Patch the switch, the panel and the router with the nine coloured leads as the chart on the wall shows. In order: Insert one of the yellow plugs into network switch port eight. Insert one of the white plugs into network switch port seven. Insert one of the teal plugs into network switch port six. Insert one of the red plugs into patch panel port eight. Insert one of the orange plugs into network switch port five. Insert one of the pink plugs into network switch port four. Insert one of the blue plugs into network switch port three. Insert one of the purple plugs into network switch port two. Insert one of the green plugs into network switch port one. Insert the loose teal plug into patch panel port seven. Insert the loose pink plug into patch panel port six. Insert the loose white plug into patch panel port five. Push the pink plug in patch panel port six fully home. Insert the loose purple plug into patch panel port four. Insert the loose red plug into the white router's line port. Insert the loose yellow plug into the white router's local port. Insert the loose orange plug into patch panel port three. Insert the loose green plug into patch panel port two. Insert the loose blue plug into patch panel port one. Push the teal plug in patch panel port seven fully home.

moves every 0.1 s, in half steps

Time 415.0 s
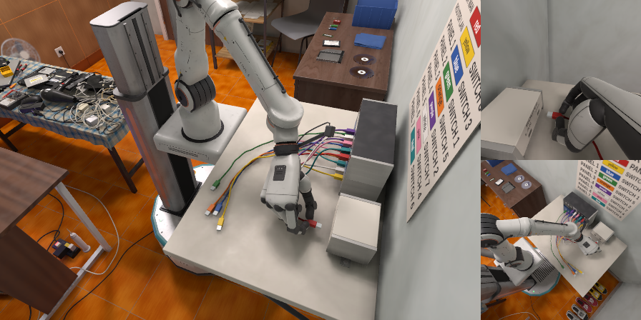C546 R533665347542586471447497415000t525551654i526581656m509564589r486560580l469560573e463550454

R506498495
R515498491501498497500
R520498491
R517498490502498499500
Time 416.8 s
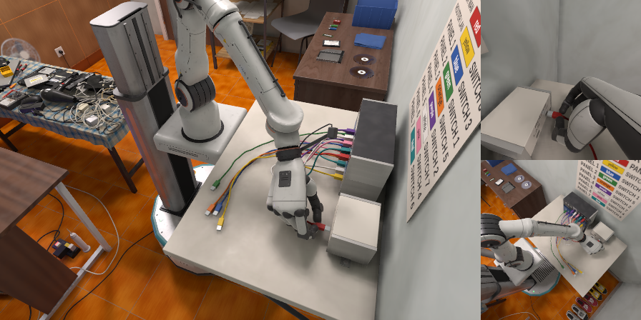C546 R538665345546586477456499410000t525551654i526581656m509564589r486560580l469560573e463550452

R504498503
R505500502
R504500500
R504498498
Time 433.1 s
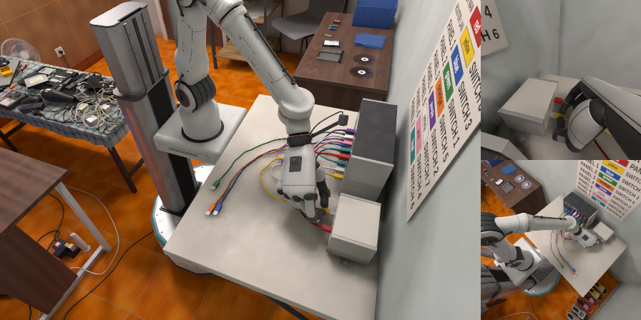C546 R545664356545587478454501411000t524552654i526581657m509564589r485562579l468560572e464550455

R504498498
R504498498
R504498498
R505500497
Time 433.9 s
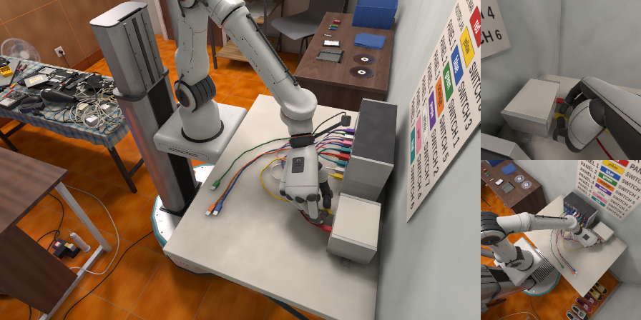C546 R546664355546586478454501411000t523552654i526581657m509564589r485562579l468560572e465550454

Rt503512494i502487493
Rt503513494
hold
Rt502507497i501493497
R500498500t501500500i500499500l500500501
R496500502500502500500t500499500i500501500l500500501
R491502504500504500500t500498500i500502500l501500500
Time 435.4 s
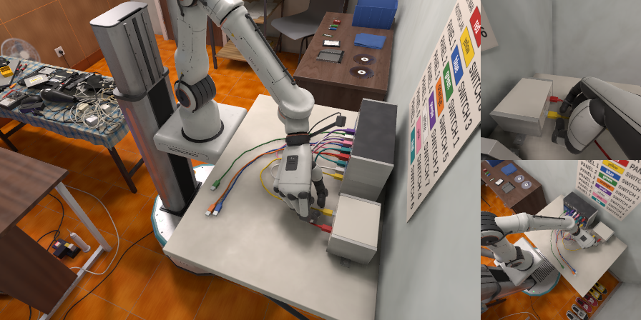C546 R542665357544586475448501414004t524548654i525586656m509561601r486557588l469556581e464550455

Rl500500503
Rm500500503r500500503
Rr500500502l501499503
Rt501503500i500498500
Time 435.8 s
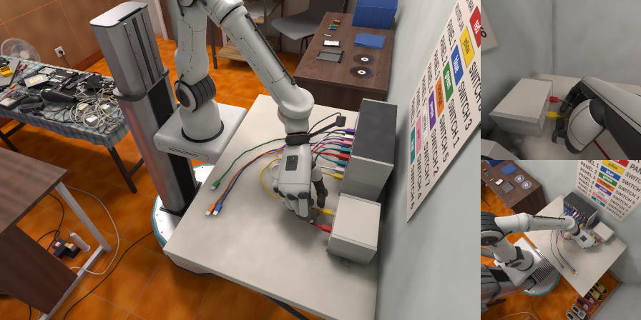C546 R542665357544586475448501414004t524548654i525586656m509561605r486557593l469556584e464550455

R498502501t500505500i500496500
R498506501t500504500i500496500
Rt500503500i500495500
R500502500t500503500i500495500
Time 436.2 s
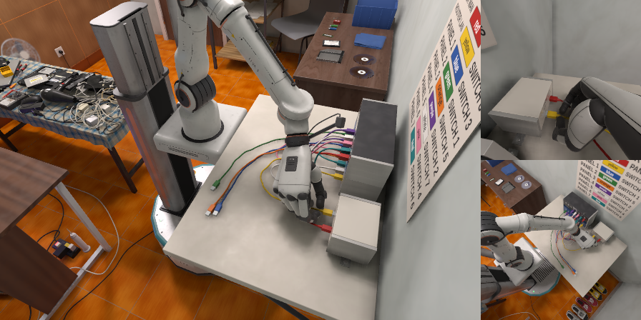C546 R542666357544586475448501414000t524552654i526583657m509561605r486557594l470555584e464550455

R504498498i500495500
R506494499t500503500i500495500
R510492498t501503500i501495500
R511492495t502500500i501498499
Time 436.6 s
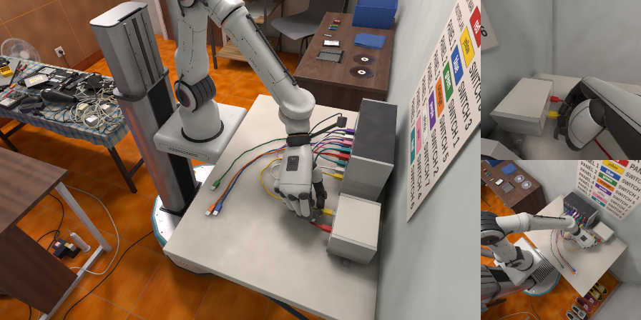C546 R543665356544586475448501415000t522555654i526578658m509561605r486557594l470555584e465550455

R513496494t503507497i502492495m500501497r500500497l501500498
R515498495500500500500t505513494i503486492m500499495r500500496l501501496
R519498493t506516492i503482490m500500495r500500496
R521496492m500500495r500500496l501501496
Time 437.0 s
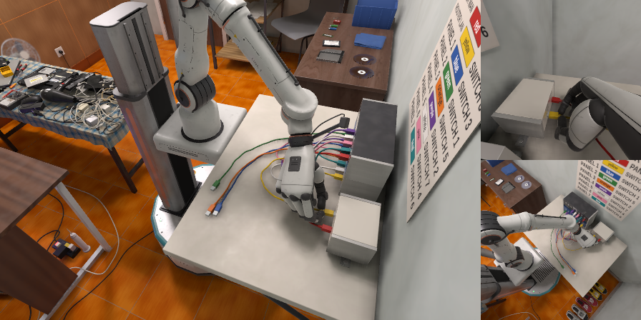C546 R544665355544586475448501415000t521556654i528579658m509561601r486557590l470556581e466550454

R517496494m500500495r500500496l501501497
Rm500500496r500500496l501501497
R514498496m500500496r500501496l500501497
Rm500500496r500501496l500500497
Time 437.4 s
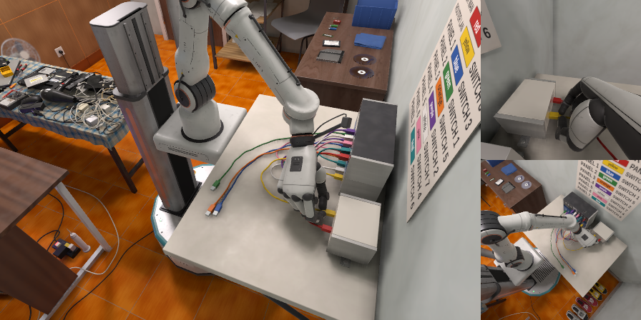C546 R545665355544586474447501415000t519556654i526579658m509562596r486557586l470558577e466550454

Rl500500498
R512498497t507513494i503485491m500500499
R506498499t506503498i501495495m500500503r499499503l501499502
R503496501t505493501i499506498m500500509r499499505l500499505
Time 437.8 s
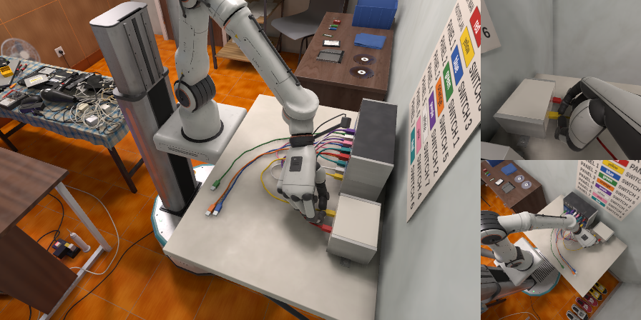C546 R544665355544586474448501415000t521555654i528579658m509561594r486558584l470557575e466550454

R502494504t504490501i497509498m500500512r500499505
R496490506t504489502i498510500l500499503
R495486509t504490502i499505501m500500503r500500503l500500502
R490476511t500497500m500501501r500500503l500500502
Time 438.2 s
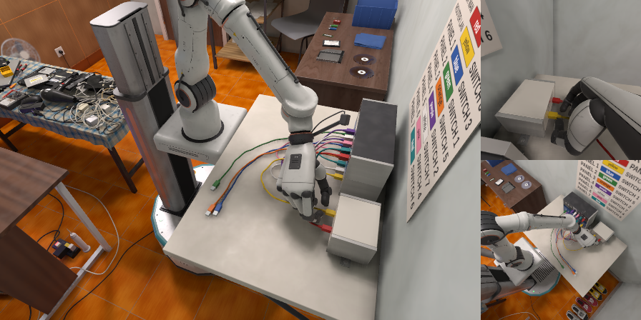C546 R544664357544586475448501415009t525545655i525588656m509561605r486557589l470556580e464550455

R484460512t499501499r500500503l500500502
R472440515500502500500t499502500r500500503l500500502
R460426519500506500500l501500502
R444432522500520500500l501500502
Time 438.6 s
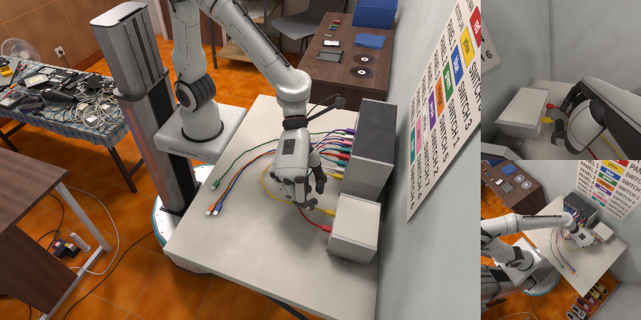C546 R538652360544586473446501416009t524545655i525588657m509562605r486557593l469556583e454548463

R428452525500542500500
R422476526501556502500
R426492522501560502500
R428500521501562502500
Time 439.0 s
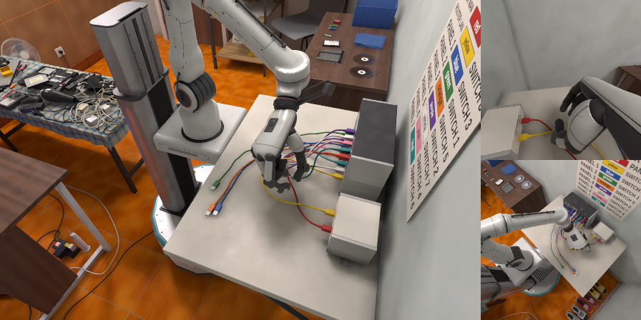C546 R521645365531586459419501441009t524545655i525588657m509562605r486557593l470556584e449548467

R427502519501564502500
R429504518501564502500
R431506517501562502500
R429508518501562502500
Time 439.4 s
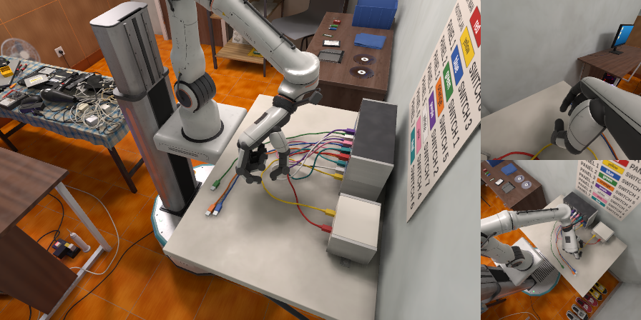C546 R504645368510586450401502484009t524545655i525588657m509562605r486557593l470556584e454548464

R429508518501564502500
R429510518501564502500
R428512516499564503500
R428524516499562503500
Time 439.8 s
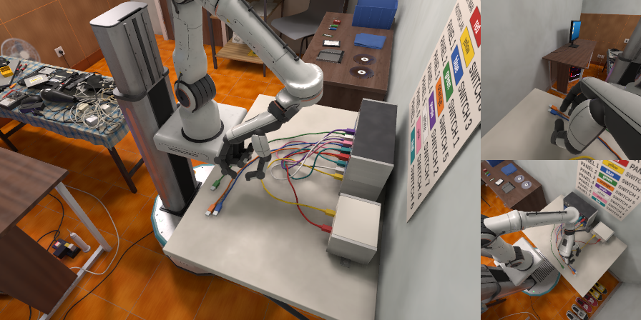C546 R488647373486586451405502530009t524545655i525588657m509562605r486557593l470556584e460549458

R430542515501560502500
R442558512502550504500
R460568508501534502500
R478564506501518502500
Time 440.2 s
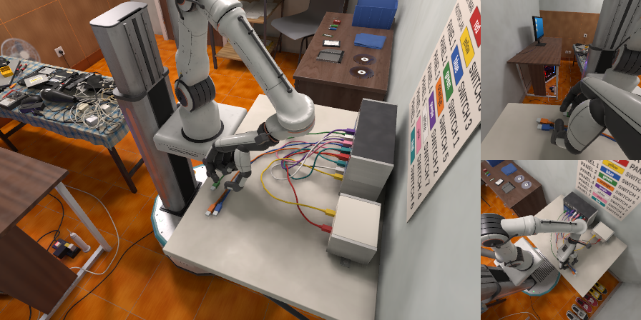C546 R475657375469586459421500561009t524545655i525588657m509562605r486557593l470556584e466551449

R491548504500508500500
R496528502
R498510501
hold
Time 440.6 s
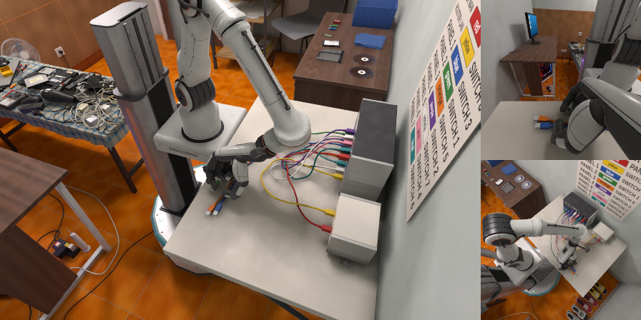C546 R473666376466585461424500565009t524545655i525588657m509562605r486557593l470556584e469553445

hold
R498500501
R494512501
R489522496
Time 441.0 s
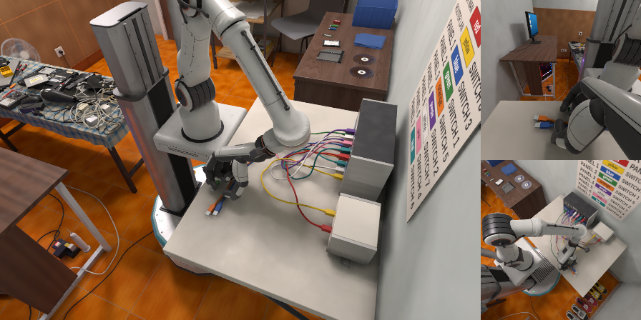C546 R473667376467586461424500565009t524545655i525588657m509562605r486557593l470556584e469553445

R485522487503500501500
R481516478
R479508470
R482502466
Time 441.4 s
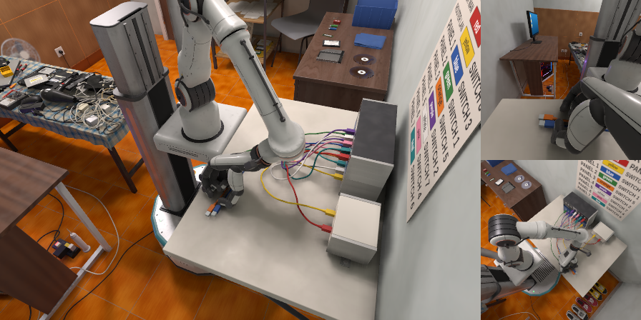C546 R470671372466586462424499565009t524546655i525588657m509562605r486557593l470556584e470554441

R487498473
R494498483
R502498499
R508496512
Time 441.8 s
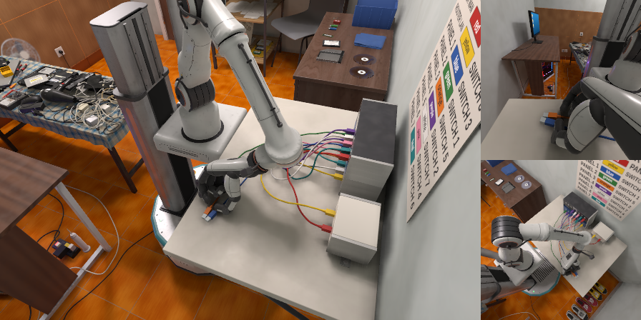C546 R468671367466586462424499565008t524546655i525588657m509562605r486557593l470556584e470555439

hold
hold
hold
R497490495508496507500
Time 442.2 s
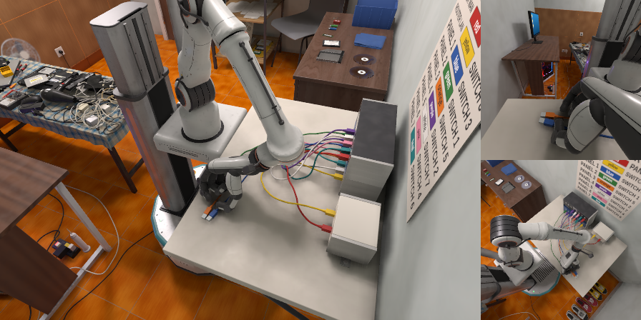C546 R469671369466586462424499565009t524546655i525588657m509562605r486557593l470556584e470555439

R492484488515494513500
R483488479511496510500
R476494474
R479502479
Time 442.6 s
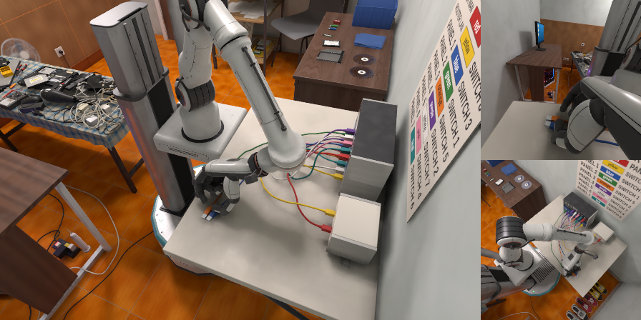C546 R465668365462587467423489562009t524546655i525588657m509562605r486557593l470556584e471556436

R488506488
R495504494
R497502495
R498502490
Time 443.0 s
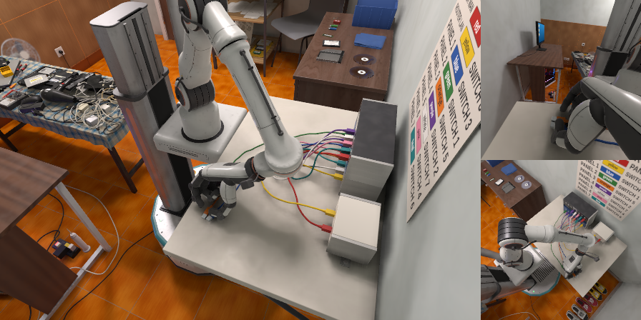C546 R464669363462586467423490562008t524546654i525588657m509562605r486557593l470556584e471557434

R498502481
R496502473
R497502470
R498500472
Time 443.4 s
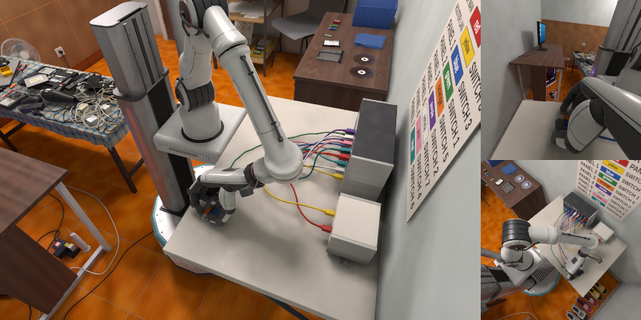C546 R463670357462586467423489562008t524546655i525588657m509562605r486557593l470556584e472559431

R498498477
R497496484
R498496492
R499490498
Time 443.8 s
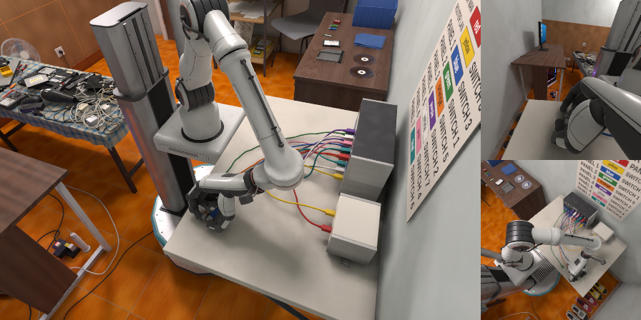C546 R463670353462586467423489562008t524546655i525588657m509562605r486557593l470556584e473560429

R499486503
R502488519496500497500
R505492539493500494500
R511498557490498494500
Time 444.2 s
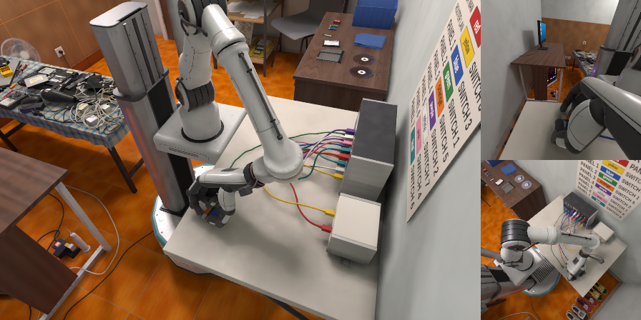C546 R464667357463586465422493563008t524546655i525588657m509562605r486557593l470556584e471557433

R514506562491498491500
R511514548494500492500
R507518528
R503514512
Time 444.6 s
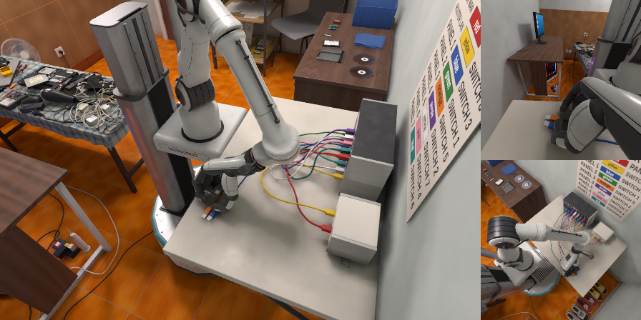C546 R466670367468586460422500562008t524546655i525588657m509562605r486557593l470556584e469554441

hold
hold
hold
hold
R497498499
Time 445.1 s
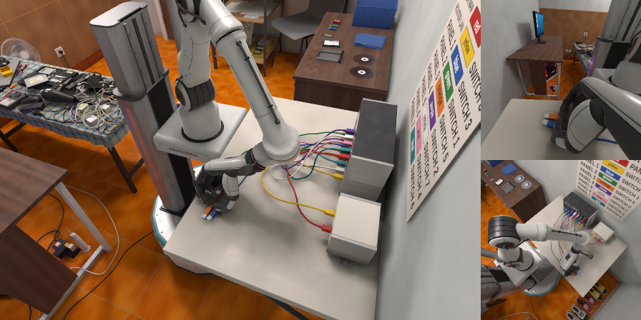C546 R467671367468586460422500562008t525546654i525588657m509562605r486557593l470556584e469554440

R496494497506500504500
R496492495511502508500
R497490493510502511500
R497492493506500508500
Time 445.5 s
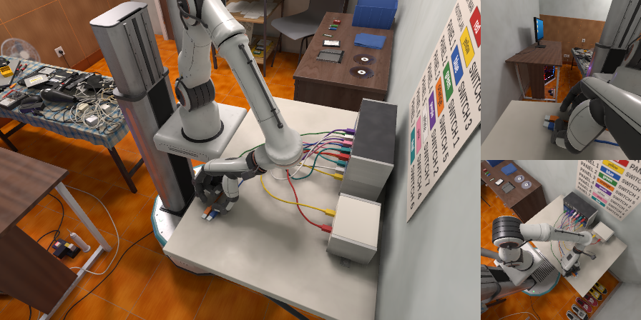C546 R466669367463587466422492563008t525546655i525588657m509562605r486557593l470556584e471555437

R494496492504500505500
R491498491
R493500490
R494500492
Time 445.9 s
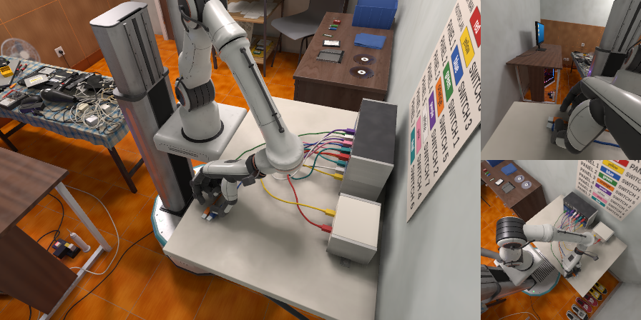C546 R464669365462587468423489562008t525546655i525588657m509562605r486557593l470556584e471556435

R492500493
R493500494
R496502497
R500504500
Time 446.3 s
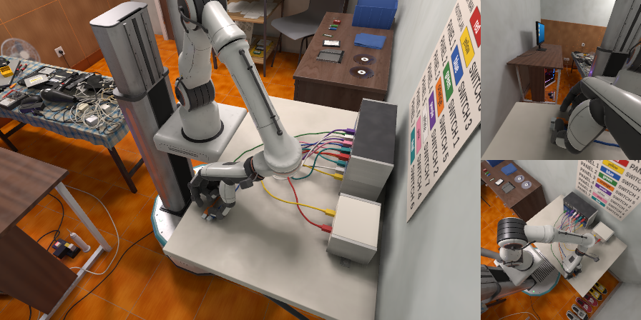C546 R463669363462586467423489562008t525546655i525588657m509562605r486557593l470556584e471557434

R501504502
hold
R498504501
hold
hold
R498500501t498498501
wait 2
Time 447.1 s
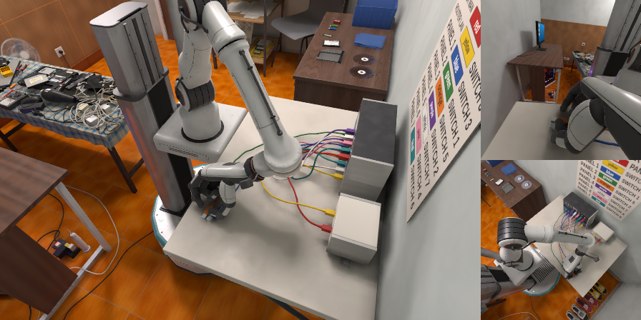C546 R463669363462586467423490562008t525546654i525588657m509562605r486557593l470556584e471557434

hold
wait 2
R502496510496490495500t500499500i500499499
R504492518491480491500t500504499i500495498m500500498r500501499l500500499
R506494526487474486500t501510496i501490495m500499495r500500496l500500496
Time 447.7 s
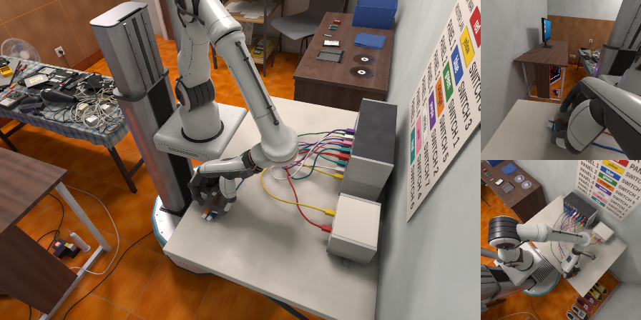C546 R464669365469586460416496555006t525547654i525586656m509562604r486557593l470556584e468554440

R507502525486472484500t502515494i503486494r500500496l501500496
R506510522490476487500t500499502i500501502m500500503r500500502l500499502
R502518514496484491500t499497502i499502502m500501503r500501502l500500502
R502516508499492494500t499492504i498507504m500500503r500500503l500500503
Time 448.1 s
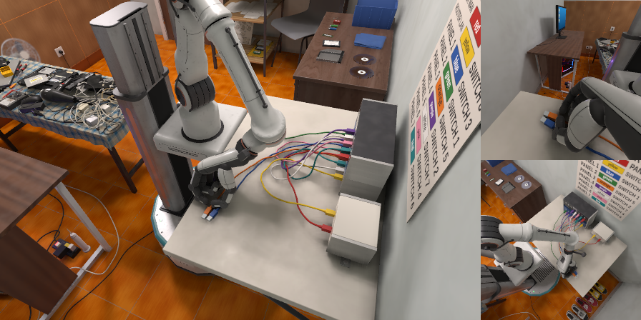C546 R466671368484585450409507541000t525552653i526582655m509562604r486557593l470555583e462550451

R502510504m500500501
R498512501r500500502l500500502
R498514501
Rr499501501l500500502
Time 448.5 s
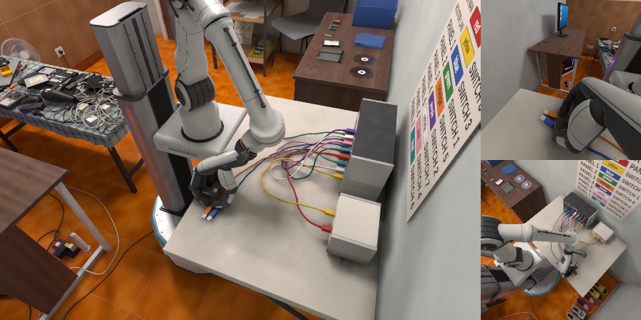C546 R466672368485587452409507540003t525549654i525584656m509562605r486557593l470555584e461550451

Rr499501501
hold
hold
hold
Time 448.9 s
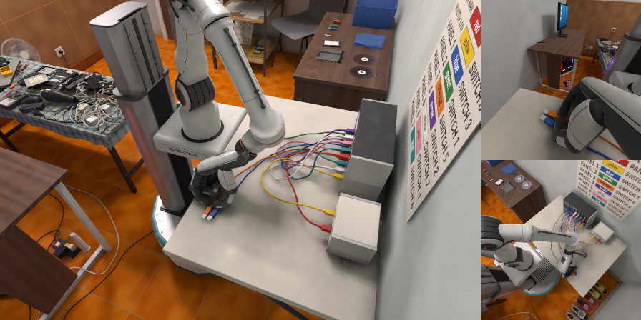C546 R467672368485587453409506540003t525549654i525584656m509562605r485557594l470555585e461550451

R498504501503500496500l499501501
R498500501513500494500r500501501
R496498497514500493500
R496500497517498494500r501500500l501500500
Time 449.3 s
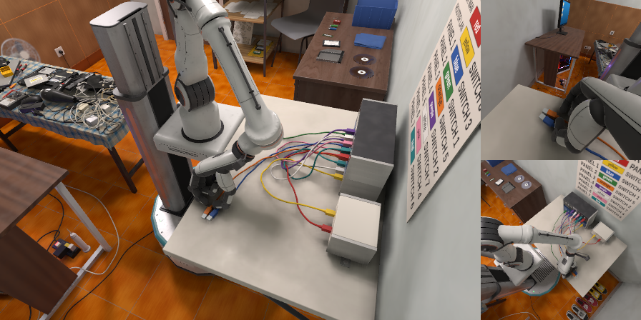C546 R466673369490592463409506541003t525549654i525584656m509562605r485558595l469556585e461550451

R497504499512498497500l501500499
R500504500r500499499
hold
R500502500t499499501i500501501
hold
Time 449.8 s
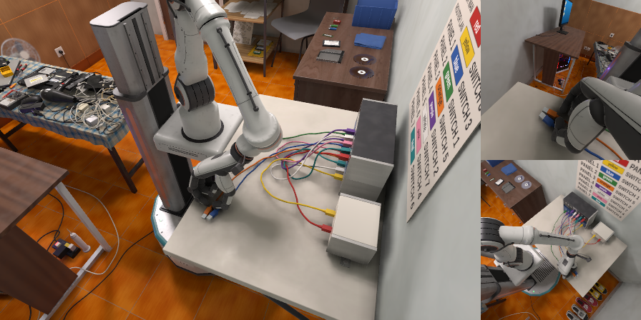C546 R466673369491594466409506540002t525549654i526584656m509562605r486557594l470556585e461550450

hold
hold
Ri499502501
hold
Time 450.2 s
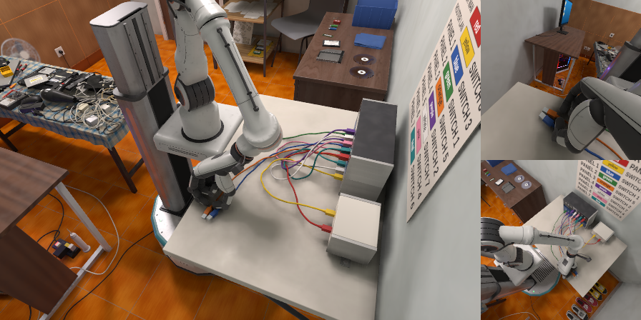C546 R466673369491594466409506540003t524549654i526584656m509562605r486557594l470556585e461550450

R499502498t500504501i500496501
R503502496t500505500
R503502496
R501502497t500504500i500495500
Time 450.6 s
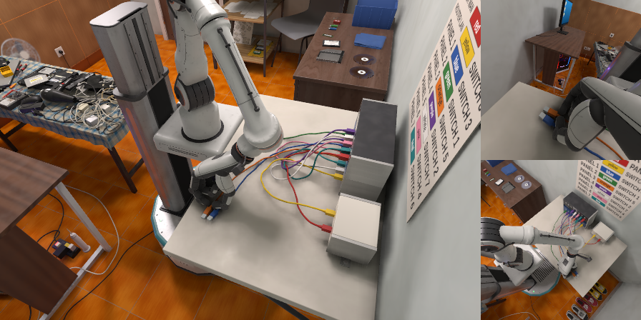C546 R467673368491594466409505540000t524553655i526581657m509561605r486557594l470556585e461550449

R499496498i500495500
R501486497t500503500i500495500
R506476493500498500500t500504500i500498500
R511468486501496502500t500505499i500500499
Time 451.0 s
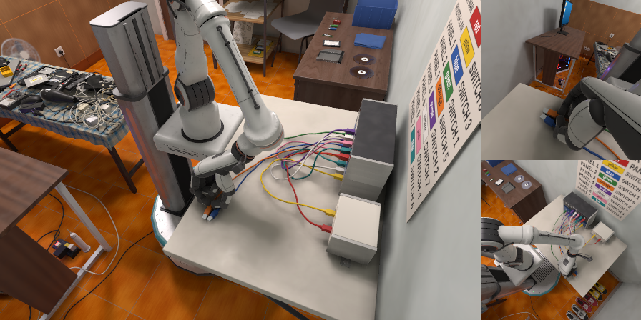C546 R467671368491594466408506540000t524555655i526577658m509561605r486557594l470556585e460550450

R522470476501492502500t501501499i501498499
R535480461499486503500t501504497i501493497m499500499r500500498l500500499
R540494454500482504500i501493497m500500496r500501496l500500497
R542506454502480504500t501504498r500500496l500500496
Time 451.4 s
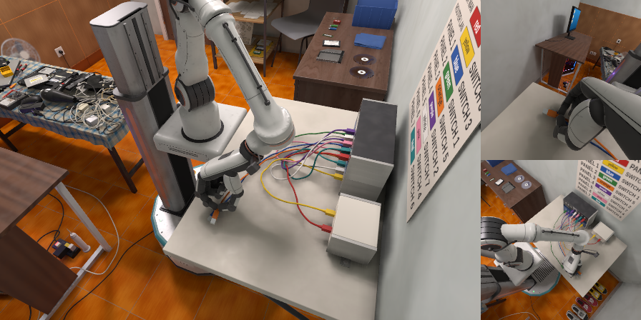C546 R474666360492594466405503531000t524556655i526576657m509561604r486557592l470556583e463551447

R539516460501482502500m500500496r500501496
R526524470498488501500m500500496r500501497l501501497
R516528482497492499500
R507524492
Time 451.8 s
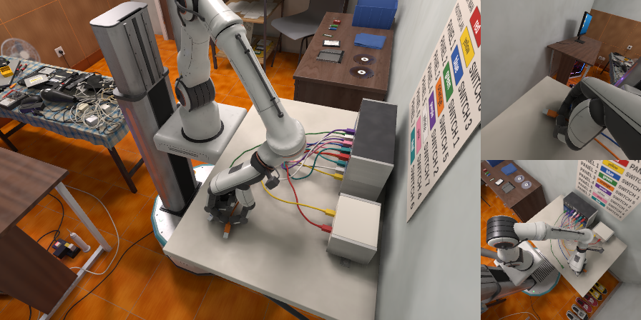C546 R481671353494594466402501522000t524556655i526576657m509562598r486558588l470557579e468554441

R502516499r500500499
hold
R501500502500498500500
hold
